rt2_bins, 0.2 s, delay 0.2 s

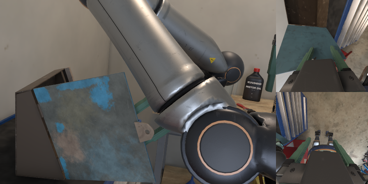R 342 62 289, 0 0 -100, 0 -100 0, 80. L 246 381 173, -12 74 -66, 27 -62 -74, 59. Camera -319 286 404, 96 15 -24, 18 -98 10

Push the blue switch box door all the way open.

0 128 128 128 128 128 128 0 128 128 129 128 127 128 69
